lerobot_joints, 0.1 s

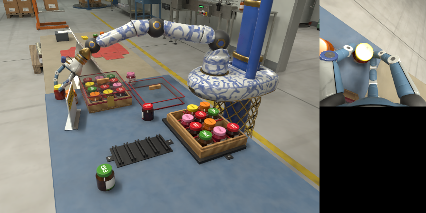R joints 25 73 27 40 -3 25 58, 869 -154 61, 75 9 -66, 12 -99 0, 32, tips 0 -51 147, 8 5 148, -9 6 148. Torso joints 515. Base. Camera 879 1001 545, -38 -78 -49, -90 43 2
{"j1.pos": 24.6, "j2.pos": 73.4, "j3.pos": 27.3, "j4.pos": 39.5, "j5.pos": -3.2, "j6.pos": 25.0, "j7.pos": 58.4, "grip.pos": 22, "thumb_x.pos": 0.0, "thumb_y.pos": -51.4, "thumb_z.pos": 146.9, "index_x.pos": 7.9, "index_y.pos": 4.8, "index_z.pos": 147.5, "middle_x.pos": -8.9, "middle_y.pos": 6.4, "middle_z.pos": 148.2, "t1.pos": 514.8, "forward.pos": 0.0, "left.pos": 0.0, "turn_left.pos": 0.0}

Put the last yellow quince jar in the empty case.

{"j1.pos": 24.6, "j2.pos": 73.4, "j3.pos": 27.3, "j4.pos": 39.5, "j5.pos": -3.2, "j6.pos": 25.0, "j7.pos": 58.4, "grip.pos": 14, "thumb_x.pos": 0.0, "thumb_y.pos": -44.4, "thumb_z.pos": 145.9, "index_x.pos": 0.0, "index_y.pos": -0.2, "index_z.pos": 142.5, "middle_x.pos": 0.1, "middle_y.pos": -0.6, "middle_z.pos": 142.2, "t1.pos": 514.9, "forward.pos": 0.0, "left.pos": 0.0, "turn_left.pos": 0.0}
